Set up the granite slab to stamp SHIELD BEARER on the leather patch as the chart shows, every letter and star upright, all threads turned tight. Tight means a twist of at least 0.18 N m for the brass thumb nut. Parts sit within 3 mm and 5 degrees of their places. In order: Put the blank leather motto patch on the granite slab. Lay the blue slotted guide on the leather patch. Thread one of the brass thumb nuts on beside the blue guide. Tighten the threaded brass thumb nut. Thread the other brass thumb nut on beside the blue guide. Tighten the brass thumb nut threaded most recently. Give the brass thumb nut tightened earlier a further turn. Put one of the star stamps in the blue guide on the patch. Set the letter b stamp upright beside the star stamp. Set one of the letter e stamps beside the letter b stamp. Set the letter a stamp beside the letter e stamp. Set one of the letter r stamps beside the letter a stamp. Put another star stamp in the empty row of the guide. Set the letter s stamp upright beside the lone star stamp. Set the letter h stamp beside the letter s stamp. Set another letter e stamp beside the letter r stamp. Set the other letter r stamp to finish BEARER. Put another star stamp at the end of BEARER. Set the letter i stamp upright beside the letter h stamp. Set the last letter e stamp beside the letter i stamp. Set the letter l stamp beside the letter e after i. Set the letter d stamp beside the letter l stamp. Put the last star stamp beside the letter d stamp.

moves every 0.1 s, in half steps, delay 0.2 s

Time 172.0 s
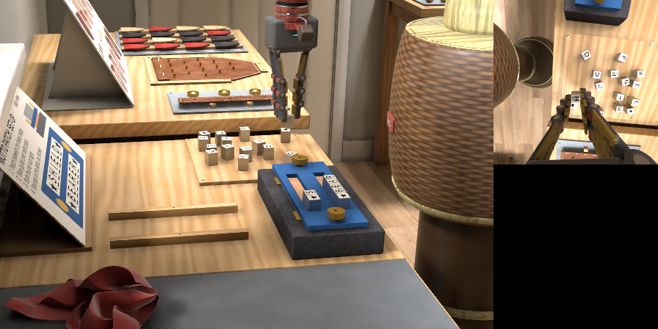C521 R523614633499600500405499469018e562448638

R501492394500504498500
R502496392498506498500
R504498392496506500500
R507498394496506500500
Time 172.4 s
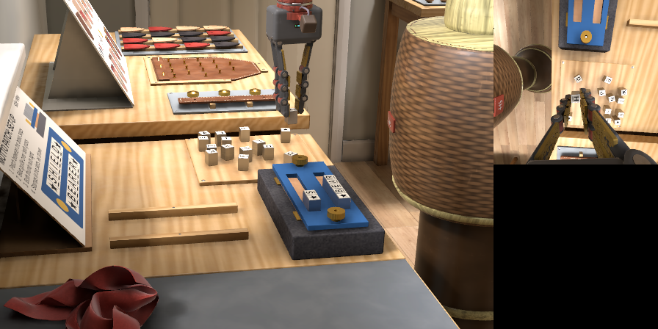C521 R522611615500600502404500472018e565447629

R505496394
R503496394498504500500
R502498392498506500500
R502498392496506500500
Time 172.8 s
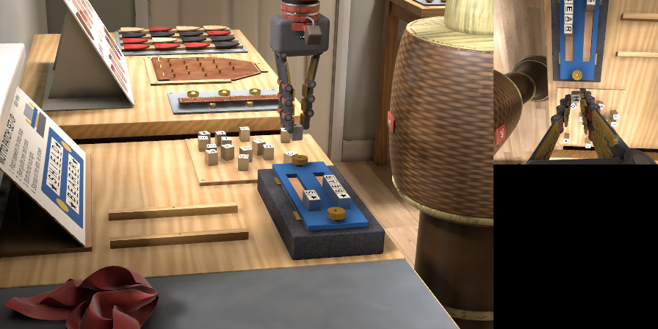C521 R524611590500600501403500476018e566449614

R505498394496506500500
R503496394496506500500
R502498392498506500500
R503504398
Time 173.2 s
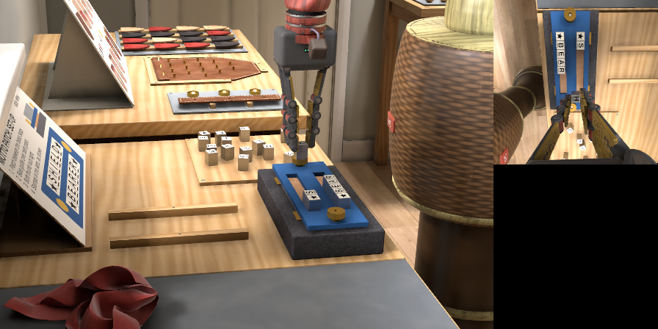C521 R524611567499600501402500480018e567453602

R503522432498502500500
R502538468
R502530494
R502510502498502500500
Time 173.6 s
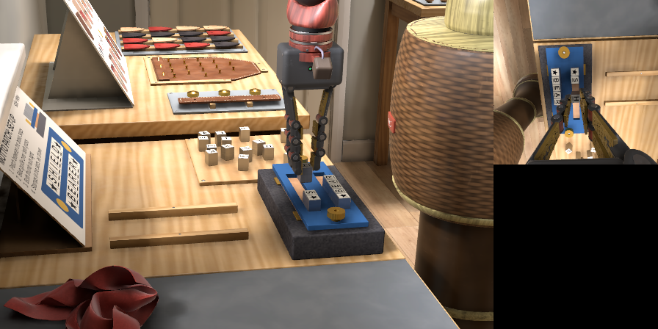C521 R525616551500600501402500482018e566459592

hold
hold
R502500502
R502506504
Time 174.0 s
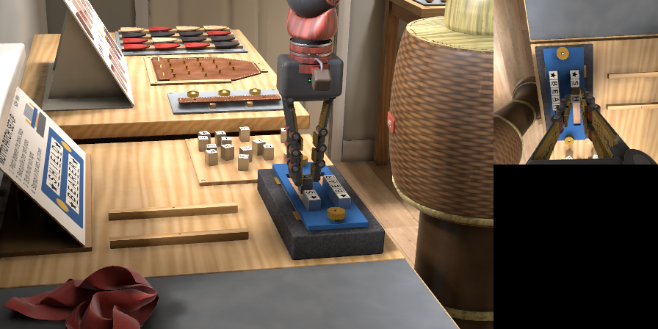C521 R525618552500600500401500483018e565460592

R502508504
R502506504
R502504502500502502500
R502502498
